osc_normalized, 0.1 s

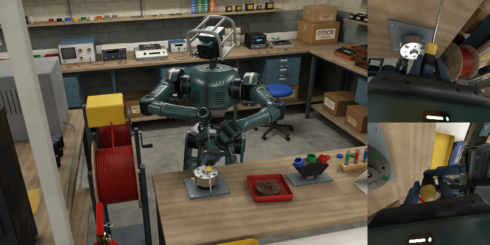R 553 112 203, 69 26 -67, 43 60 68, 45. L 565 120 199, -17 -48 -86, 57 -76 31, 32. Base. Camera 1789 441 962, -86 -30 -42, -32 95 -3

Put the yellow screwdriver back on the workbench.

[-0.038, -0.017, 0.037, 0.000, 0.000, 0.000, 0.18, 0.000, 0.000, 0.000, 0.000, 0.000, 0.000, 1.00, 0.000, 0.000, 0.000]
